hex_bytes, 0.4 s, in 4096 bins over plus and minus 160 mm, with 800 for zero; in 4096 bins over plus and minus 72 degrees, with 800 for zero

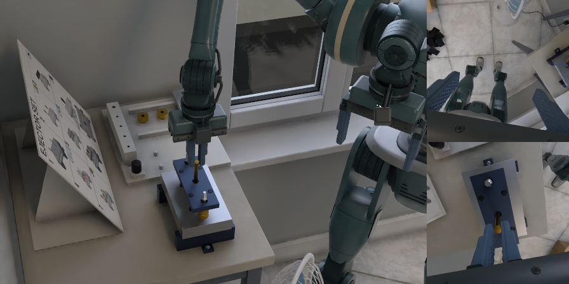R 3 996 1107, 0 100 -3, 96 1 29, 11. L 304 782 909, 0 100 0, -85 0 53, 110. Base. Camera 1171, 3 65 76, 100 -4 0

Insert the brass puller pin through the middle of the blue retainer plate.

80E804A10800800800FF9800800800800800800000800800800
